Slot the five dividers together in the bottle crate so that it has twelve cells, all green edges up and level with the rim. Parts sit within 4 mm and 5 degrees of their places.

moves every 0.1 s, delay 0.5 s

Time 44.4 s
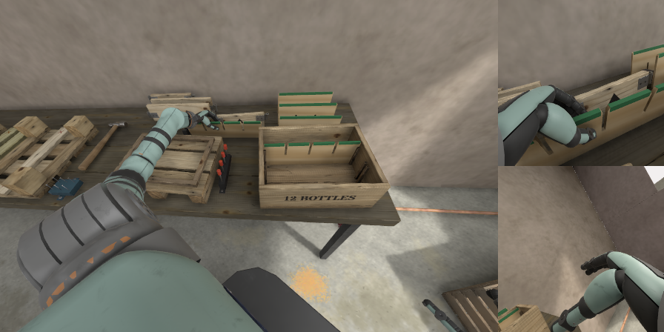C551 R583605256493512599596473510081t513490603i518589604m503590605e525612150 L458627415561579505491514401017t512476605i518446605m503446605e414595318 E540546

Li500516494m501515492
Li499516494m501515492
Lt501494499i499512493m501513490
Lt501488498i499514491m500513490
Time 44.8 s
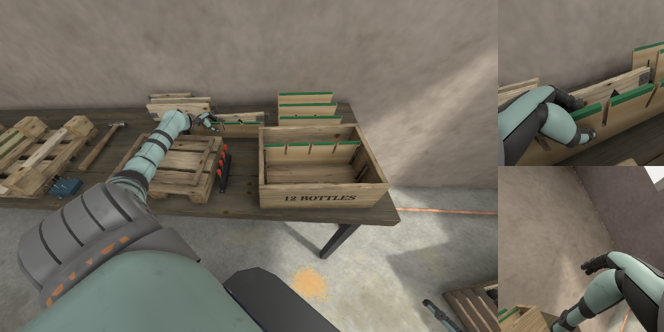C551 R583605256493512599596473510081t513490603i518589604m503590605e525612150 L458629415561579505491514401017t512476605i518446605m503446605e415595318 E540546

Li499514491m500510492
Lt501485497i499514491m500508495
Li499513490m500506495
Li499513491m500506496
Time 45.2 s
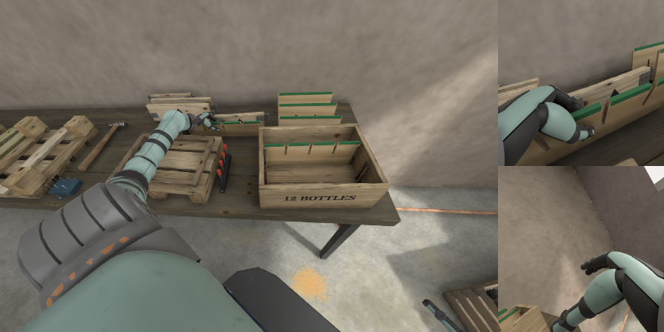C551 R583605256493512599596473510081t513490603i518589604m503590605e525612150 L458629415561579505491514401002t513472605i518458602m504458600e415595318 E540546

hold
hold
L501490499
L501480499e495495501
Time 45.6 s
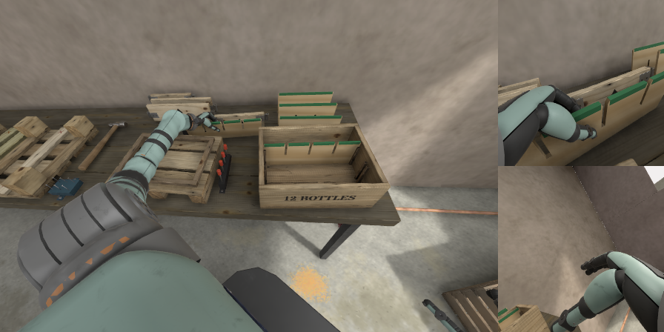C551 R583605256493512599596473510081t513490603i518589604m503590605e525611150 L458629415561579506491514401001t513474606i517461600m504461598e415595318 E540546

L500468499e492491502
L500459499
L500452499
L500448498
L501451498
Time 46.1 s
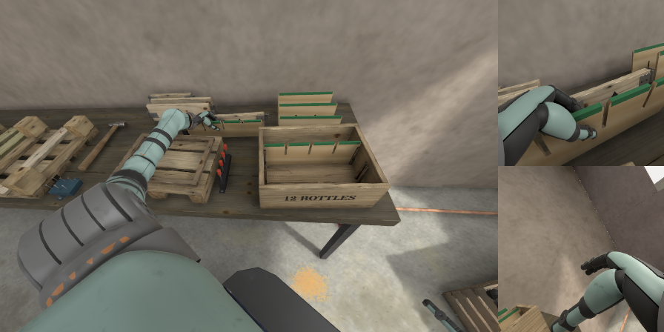C551 R583605256493512599596473510081t513490603i518589604m503590605e525611150 L458627415561579505491514401001t512475607i517462599m504461598e415595318 E540546

L501458499
L500468499
L500478499
L500488499
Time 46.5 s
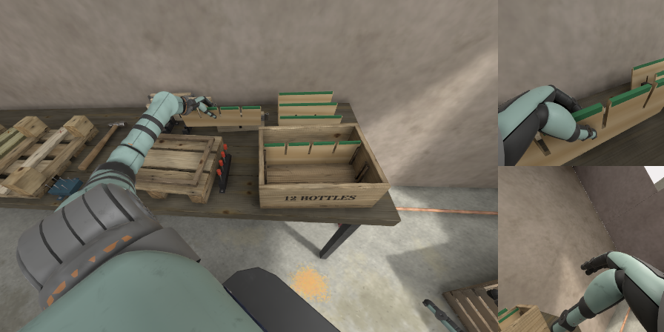C551 R583604256493512599596473510081t513490603i518589604m503590605e525611150 L458606415561579506491514401001t512475607i517462599m504461598e408585320 E540546

hold
hold
hold
L506497494
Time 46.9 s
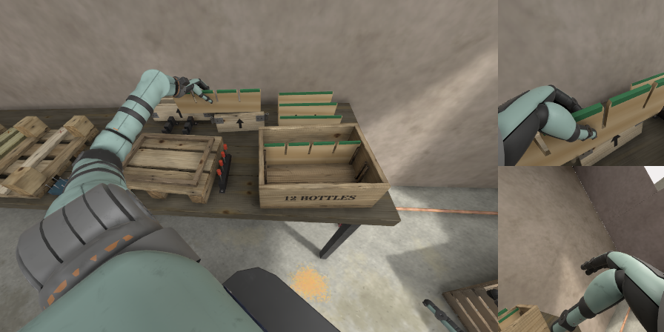C551 R583604256493512599596473510081t513490603i518589604m503590605e525611150 L458593415561579506491514401001t512475607i517462599m504461598e406579321 E540546

L512497489499500500500
L518497485
L523497481498500500500
L529496476
L534496472498500500500
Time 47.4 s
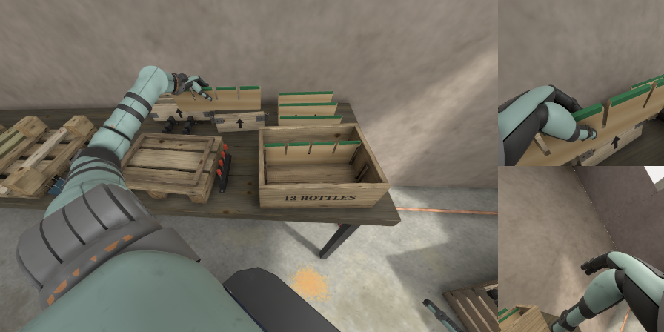C551 R583604256493512599596473510081t513490603i518589604m503590605e525611150 L458591415561579505491514401001t512475607i517462599m504461598e406577322 E540546

L537497468496501500500e500499500
L539496468496501500500e503500503
L540495468497500500500e505499506
L540496467497500500500
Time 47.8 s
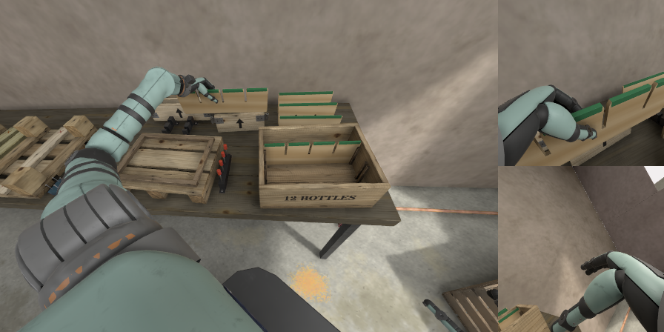C551 R583604256493512599596473510081t513490603i518589604m503590605e525611150 L467591407561579504491512401001t512475607i517462599m504461598e403576320 E540546

L539496467497501500500
L539496468496501500500
L539496468496500499500
L540496467497500499500e521505515
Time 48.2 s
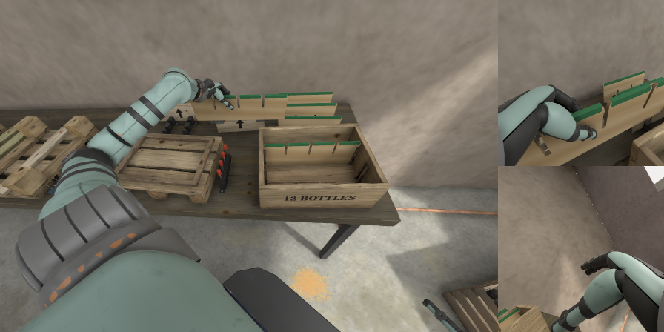C551 R583605256493512599596473510081t513490603i518589604m503590605e525612150 L481590396560580501491508401001t512475607i517462599m504461598e403576320 E540546

L540496467497501500500e526506517
L540495468496501500500e530505518
L539495468496500500500e533506518
L539496467497500500500
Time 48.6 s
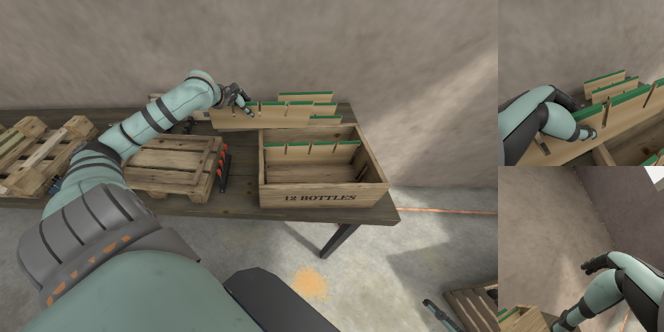C551 R583604256493512599596473510081t513490603i518589604m503590605e524611150 L499589381560580497491503400001t512475607i517462599m504461598e407575325 E540546

L537496469497501500500
L534496472497501500500
L527501476
L520506482498500500500
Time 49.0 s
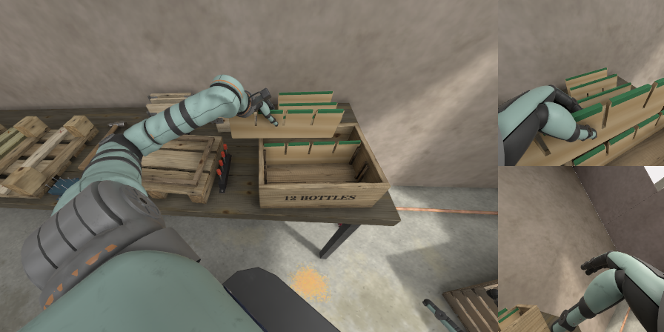C551 R583604256493512599596473510081t513490603i518589604m503590605e524611150 L516589367560580493491498400001t512475607i517462599m504461598e418577332 E540546

L511509489
L504510495
L500506498
hold
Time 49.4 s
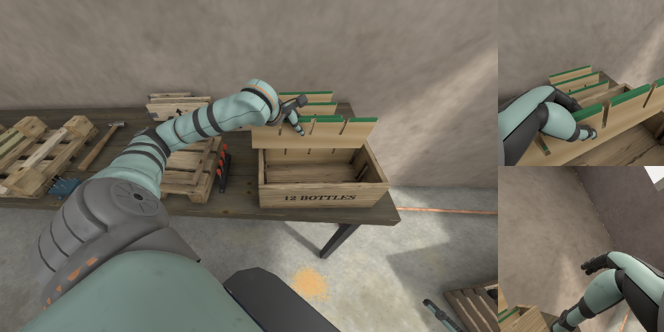C551 R583604256493512599596473510081t513490603i518589604m503590605e524611150 L532588353559580489491494401001t512475607i517462599m504461598e435579338 E540546

hold
hold
L500503500500500499500
L499507500
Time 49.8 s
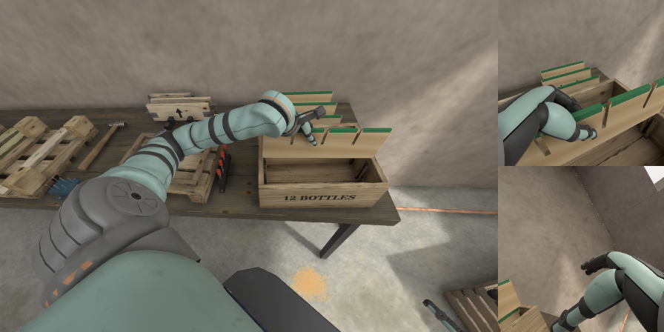C551 R583604256493512599596473510081t513490603i518589604m503590605e524611150 L538592348559580488491492401001t512475607i517462599m504461598e441583338 E540546

L499508500
L499507500
L501505499
L503502498500500499500
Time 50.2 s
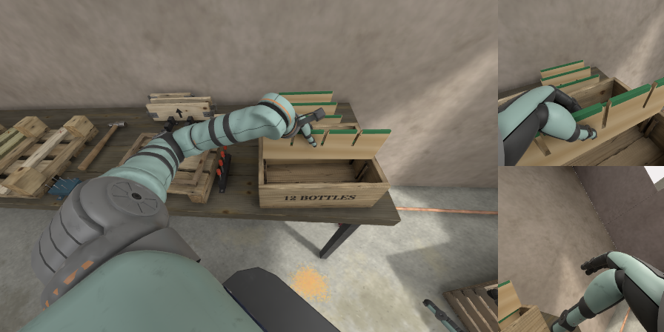C551 R583604256493512599596473510081t513490603i518589604m503590605e524611150 L538594348560579488491492401001t512475607i517462599m504461598e441584338 E540546

L501502499
L499503499500500499500
L499502499
L499501499
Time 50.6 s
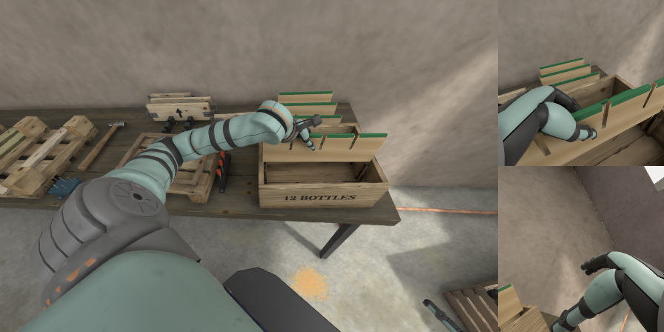C551 R583604256493512599596473510081t513490603i518589604m503590605e524611150 L538597349560579488491492401001t512475607i517462599m504461598e440586336 E540546

L499501499
L500501499
L500500499
hold
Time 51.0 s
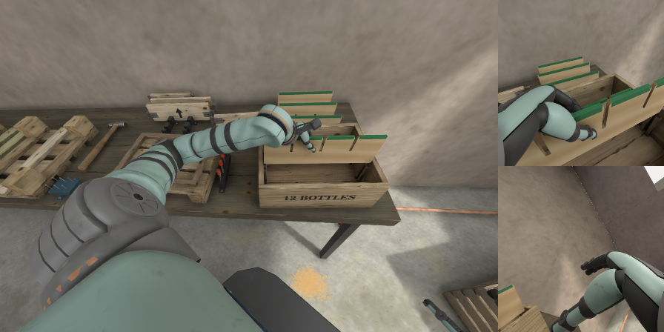C551 R583604256493512599596473510081t513490603i518589604m503590605e524611150 L539599349561578488491492401001t512475607i517462599m504461598e440588336 E540546

hold
L500499498501500499500
L500500498
L499501498
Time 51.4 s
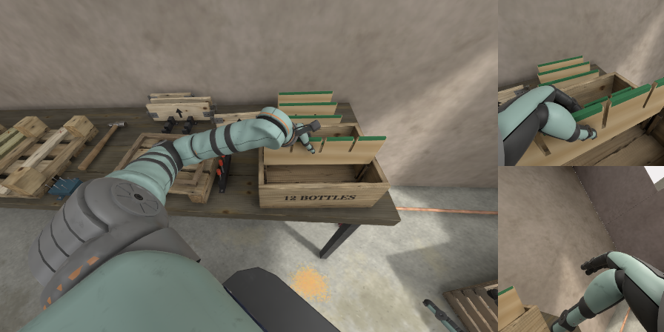C551 R583604256493512599596473510081t513490603i518589604m503590605e524611150 L539600349561578488491492401001t512475607i517462599m504461598e439588335 E540546

L499501499500499500500
L499501499
L499502499500500499500
L499502499
L499501499500500499500
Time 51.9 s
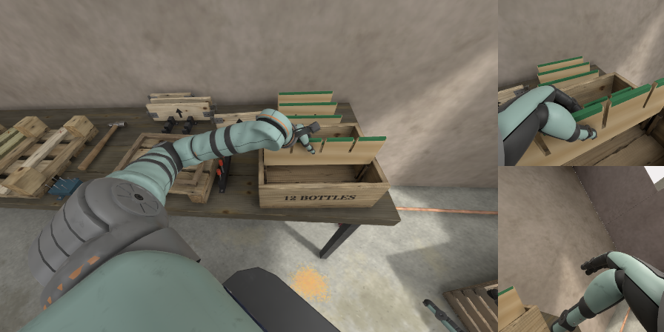C551 R583604256493512599596473510081t513490603i518589604m503590605e524611150 L539601349562578488491492401001t512475607i517462599m504461598e439589335 E540546

L499500499
hold
hold
L500503498
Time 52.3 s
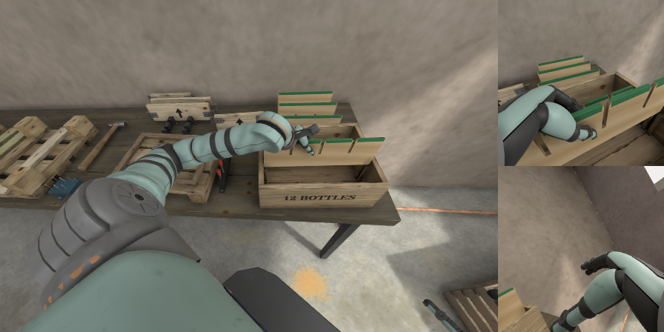C551 R583604256493512599596473510081t513490603i518589604m503590605e524611150 L538602349562578488491492401001t512475607i517462599m504461598e438590334 E540546

L500508498
L500513499
L500517499
L500521499500500501500
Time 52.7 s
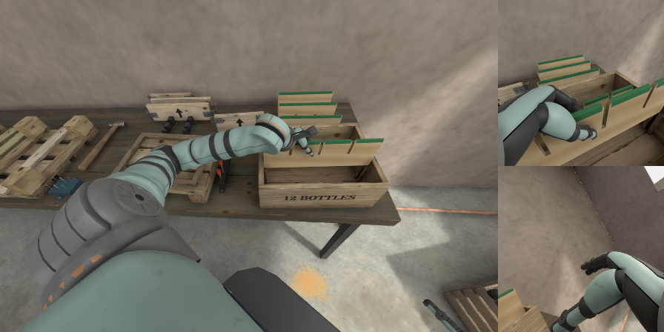C551 R583604256493512599596473510081t513490603i518589604m503590605e524611150 L538603349563577488491492401001t512475607i517462599m504461598e438590333 E540546

L499523499
L499522499500500501500
L499521499
L500517499
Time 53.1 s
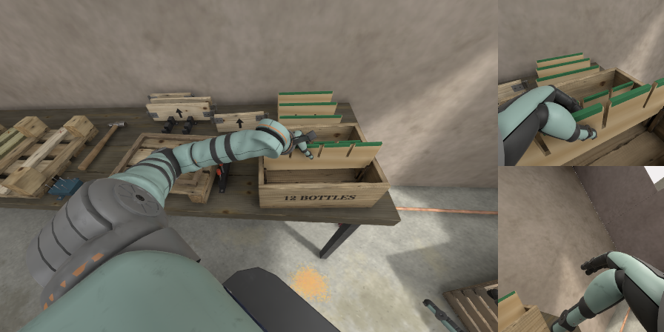C551 R583604256493512599596473510081t513490603i518589604m503590605e524611150 L538607348563577488491492401001t512475607i517462599m504461598e437592332 E540546

L500512499
L499508499
L499504499
L500501499
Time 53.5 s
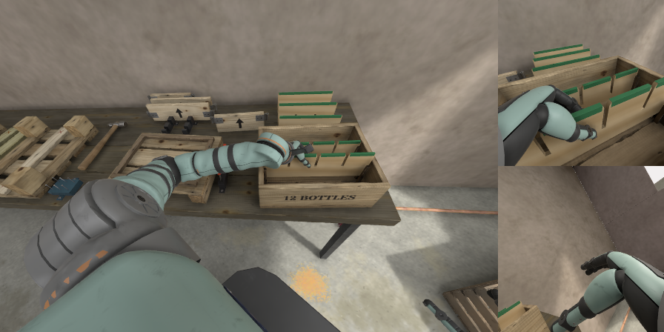C551 R583604256493512599596473510081t513490603i518589604m503590605e524611150 L538617348561578488491492401001t512475607i517462599m504461598e436597328 E540546

hold
hold
Lt501492498i499506496m500503498
Lt500501500i500501500m500501500
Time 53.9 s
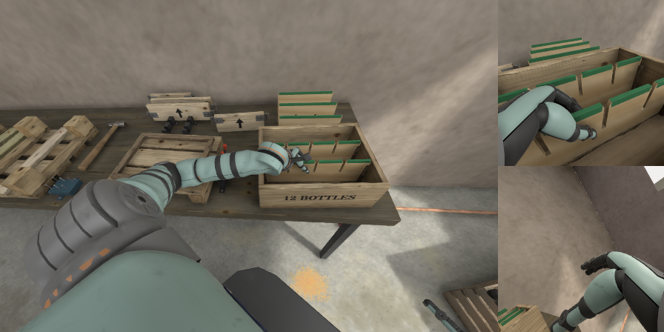C551 R583604256493512599596473510081t513490603i518589604m503590605e524611150 L538624348561578488491492401001t512475607i517462599m504461598e436599326 E540546

Li500499500m500499500
Lt500501500i499498500m500498500
Lt500501500i500498500m500497500
Lt500502499i500497500m500497500
Lt500508498i500487503m500488504
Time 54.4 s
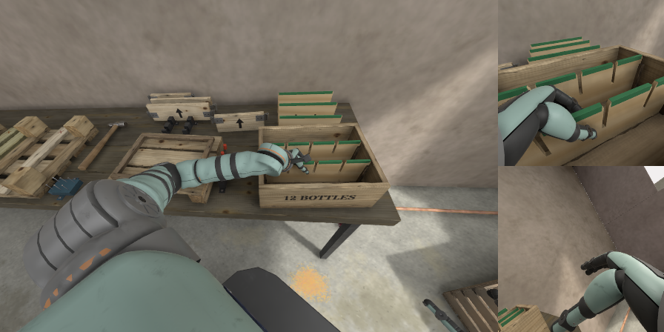C551 R583604256493512599596473510081t513490603i518589604m503590605e524611150 L539625349561578488491492401001t512475607i518462599m504461598e436599326 E540546

Lt500507498i500482505m500484506
Lt500504499i500484505m499485506
hold
Lt500499500m499495502
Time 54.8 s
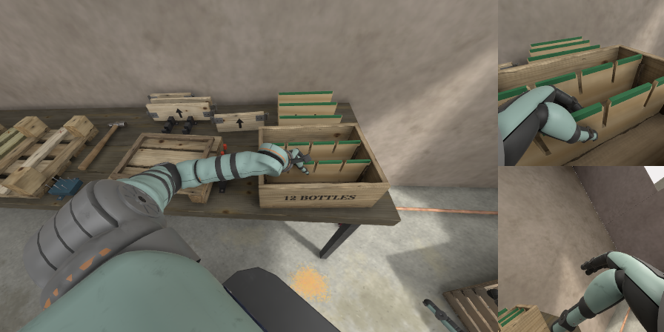C551 R583604256493512599596473510081t513490603i518589604m503590605e524611150 L539625348561578488491492401006t512478607i518459600m504459598e436599326 E540546

Lt500498500
Li500499500
hold
L499494499
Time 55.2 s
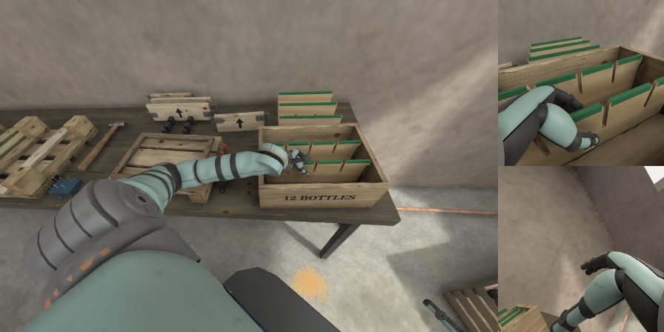C551 R583604256493512599596473510081t513490603i518589604m503590605e524611150 L539625348561578488491492401028t512483605i518443605m504443604e436599326 E540546

L499488499
L500479499e502491507
L500470499e503488511
L500465499e504487512
L500462499e506486513
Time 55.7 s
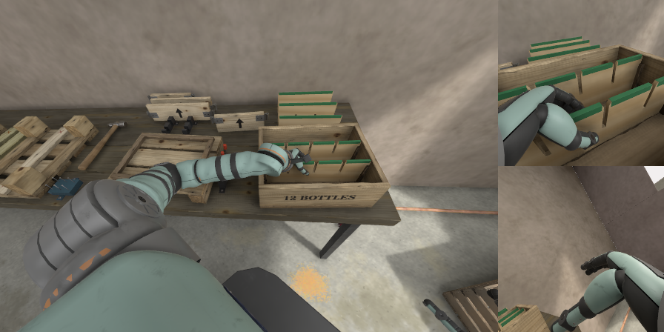C551 R583604256493512599596473510081t513490603i518589604m503590605e524611150 L538624348561578488491492401028t512482605i518440605m503440605e436599326 E540546

L500461499e506484513
L500464499
L499470499
L500478498
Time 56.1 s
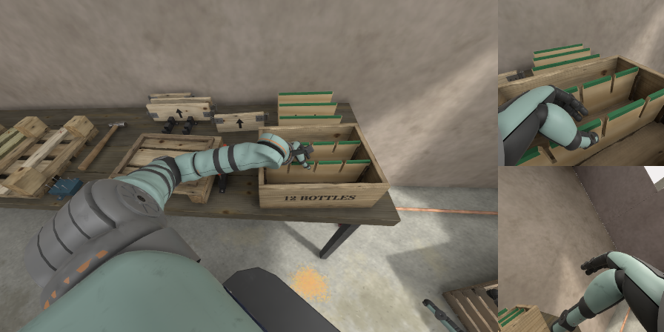C551 R583605256493512599596473510081t513490603i518589604m503590605e524611150 L539615348561578488491492401028t512481605i518440605m503440605e436596329 E540546

L500486499
hold
L500497499
L500498499
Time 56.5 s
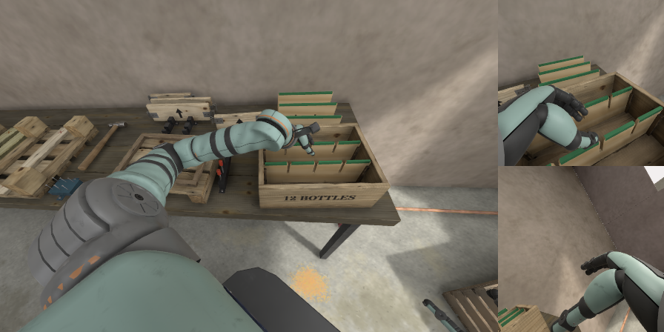C551 R583605256493512599596473510081t513490603i518589604m503590605e524611150 L539599349561578488491492401028t512481605i518440605m503440605e439590334 E540546

hold
hold
hold
L499499499
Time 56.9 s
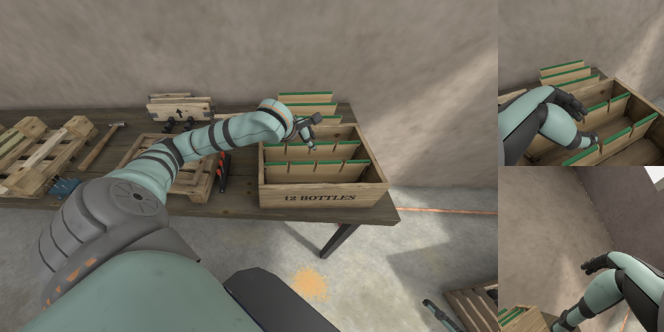C551 R583604256493512599596473510081t513490603i518589604m503590605e524611150 L538595348561578488491492401028t512481605i518440605m503440605e440587336 E540546

hold
L500499499
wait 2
B501500499
B505502491
B513506476
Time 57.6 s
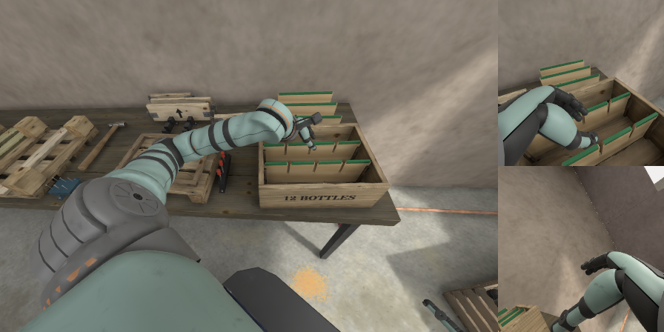C551 R583604256493512599596473510081t513490603i518589604m503590605e524611150 L538595348561578488491492401028t512481605i518440605m503440605e440587336 E540546

B522509460
B529511447
B534512439
B537513435
B536513436
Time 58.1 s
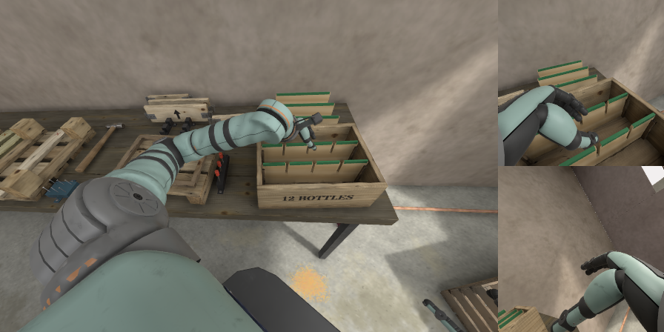C550 R583604256493512599596473510081t513490603i518589604m503590605e525612151 L539595349561578488491492401028t512481605i518440605m503440605e440587336 E540546

B532512442
L499497497 B526510453
L499496496501500500500 B518507467
L499497496 B508503484
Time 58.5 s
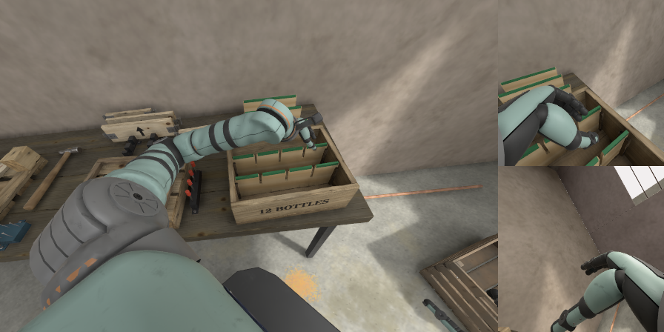C551 R583604256493512599596473510081t513490603i518589604m503590605e526611148 L539595348561578488491492401028t512481605i518440605m503440605e437587333 E540546

hold
hold
hold
hold
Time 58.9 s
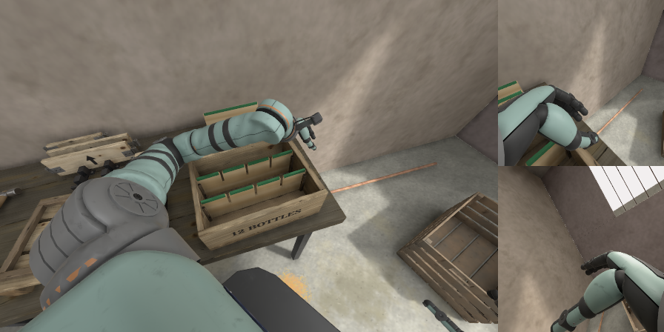C551 R583604255493512599596473510081t513490603i518589604m503590605e524611148 L538595348561578488491492401028t512481605i518440605m503440605e440586335 E540546

L501500502
hold
hold
hold
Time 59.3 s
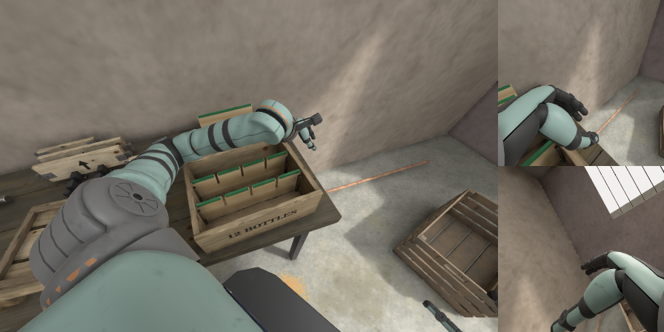C550 R583604256493512599596473510081t513490603i518589604m503590605e524611150 L538595348561578489491493401028t512481605i518440605m503440605e440587337 E540546

hold
L494499503500499500500
L487500508500498500500
L479500512500498500500
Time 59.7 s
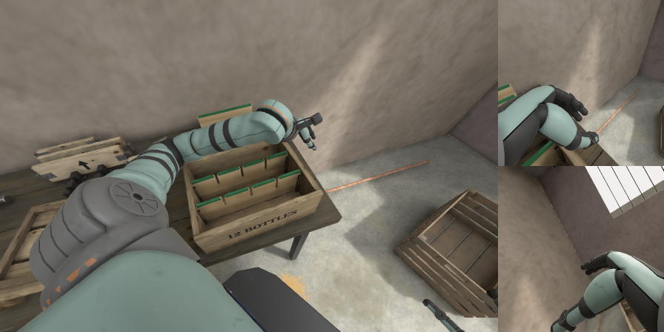C551 R583605256493512599596473510081t513490603i518589604m503590605e524611149 L538595348561578488491492401028t512481605i518440605m503440605e440587336 E540546

L471499516500497500500
L465500520500495500500
L461501523501495501500
L459501525501495501500
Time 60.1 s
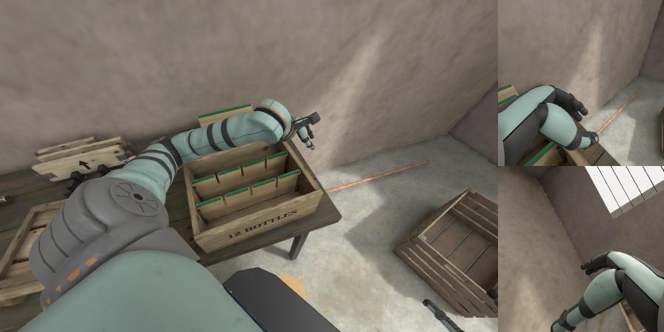C551 R583605256493512599596473510081t513490603i518589604m503590605e524611150 L537595350561578489492492401028t512481605i518440605m503440605e439586336 E540546

L459501526500494501500
L460501525500494501500
L460501525501494500500
L459501525501494500500
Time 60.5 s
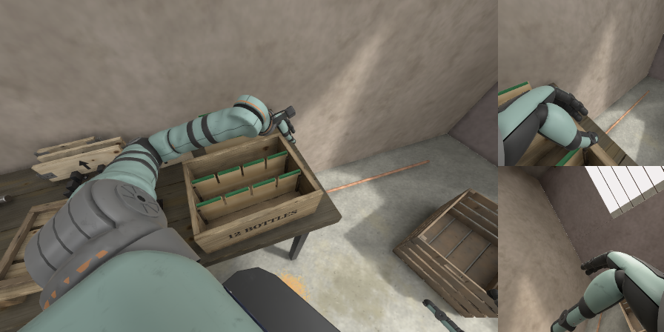C551 R583604256493512599596473510081t513490603i518589604m503590605e524611150 L521596360562578493498492400028t512481605i518440605m503440605e422581332 E540546

L459501524500495501500
L461503524500495501500e483496485
L464506523501495501500
L475515518501495501500
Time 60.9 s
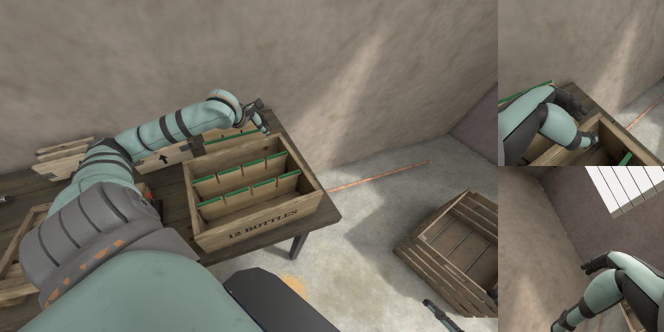C551 R583604256493512599596473510081t513490603i518589604m503590605e524611150 L505597371562579498506492400028t512481605i518440605m503440605e411576327 E540546

L487522511
L496520505
L501514501500499500500
L502507499
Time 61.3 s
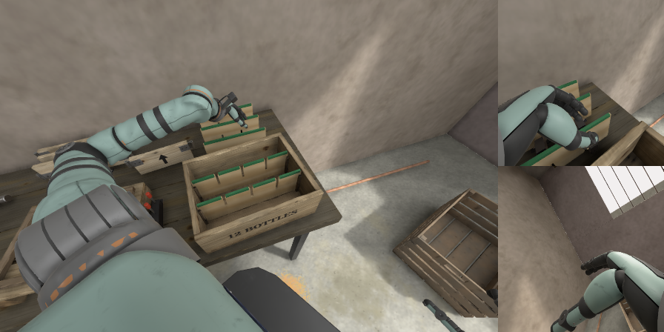C551 R583604256493512599596473510081t513490603i518589604m503590605e524611150 L486599384561579503514493401028t512481605i518440605m503440605e400572319 E540546

hold
hold
hold
hold
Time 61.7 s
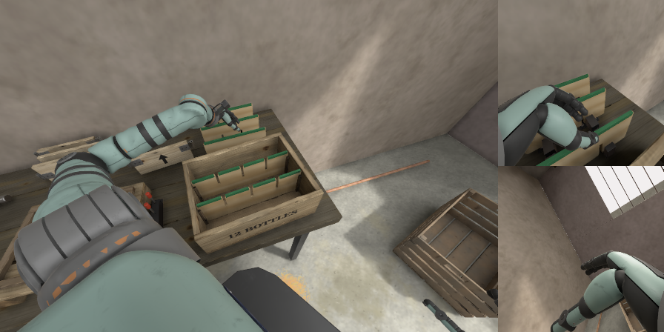C551 R583604256493512599596473510081t513490603i518589604m503590605e524611150 L482608387561579505517493402028t512481605i518440605m503440605e401578317 E540546

hold
L501497499
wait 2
L501498499
hold
L501499498
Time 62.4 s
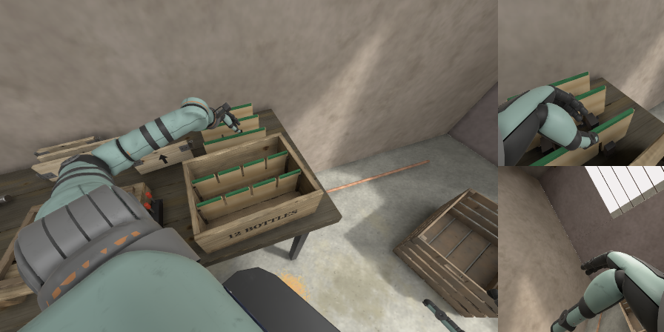C551 R583604256493512599596473510081t513490603i518589604m503590605e524611150 L483609387561579505518493402028t512481605i518440605m503440605e401578317 E540546

L501505498
L500512499
L500517500
L500520500500500501500
L500521500
L499520501
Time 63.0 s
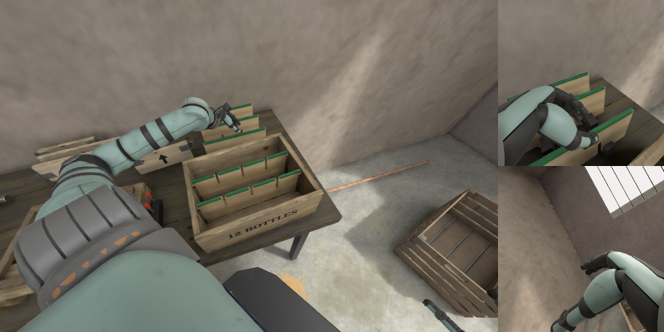C551 R583604256493512599596473510081t513490603i518589604m503590605e524611150 L483609387561579505518493402028t512481605i518440605m503440605e401578317 E540546

L499517500
L500513500
hold
L500500499
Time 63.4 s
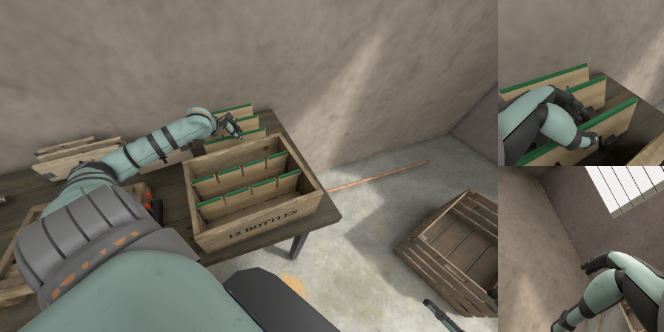C551 R583604256493512599596473510081t513490603i518589604m503590605e524611150 L483618388560580505517493402028t512481605i518440605m503440605e402583315 E540546

hold
hold
Lt501491500i500506500m500506500
Lt502484499i500512498m500513496
